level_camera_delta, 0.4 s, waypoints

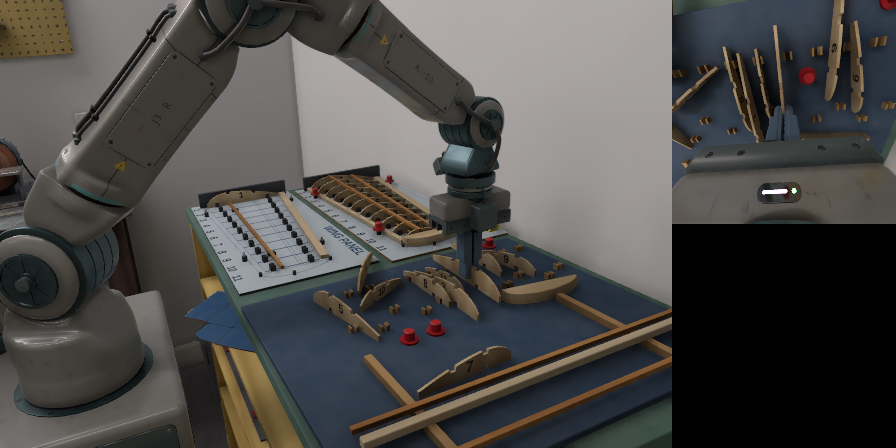R 179 345 726, 0 100 0, 93 0 36, 2. Base. Camera 387, -2 34 94, 100 7 0

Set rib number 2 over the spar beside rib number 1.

R459456548500516500498 B500500501
